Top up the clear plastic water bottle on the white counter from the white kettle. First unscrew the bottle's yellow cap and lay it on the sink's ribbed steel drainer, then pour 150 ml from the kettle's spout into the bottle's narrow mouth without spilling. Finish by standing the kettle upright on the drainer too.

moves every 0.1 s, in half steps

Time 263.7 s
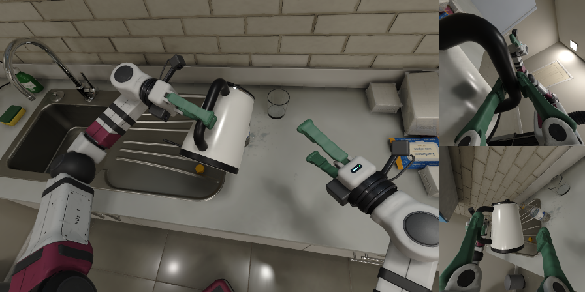C559 R536603312452523585532595492100e537607213 L489594321586511450493405468014e407609303

hold
hold
hold
hold
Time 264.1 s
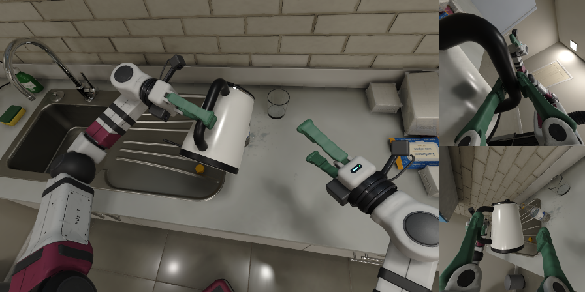C559 R536603312452523585532595492100e537607213 L489594321586510450493405468014e407609303

hold
hold
hold
hold
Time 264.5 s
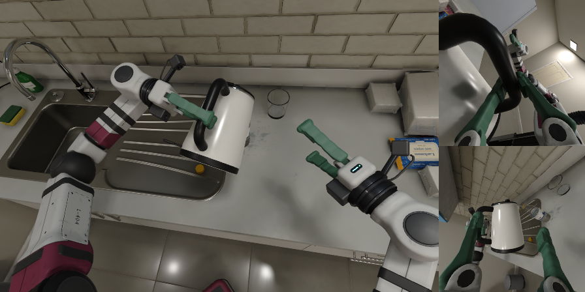C559 R536603312452523585532595492100e537607213 L489594321586510450493405468014e407609303

hold
hold
hold
hold
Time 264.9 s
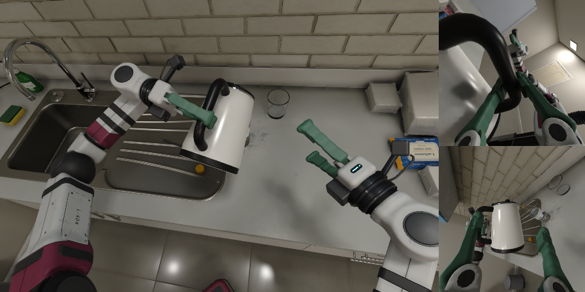C559 R536603312452523585532595492100e537607213 L489594321586510450493405468014e407609303

hold
hold
hold
hold
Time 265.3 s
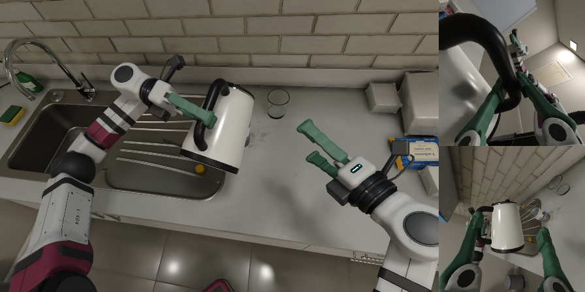C559 R536603312452523585532595492100e537607213 L489594321586510450493405468014e407609303

hold
hold
hold
hold
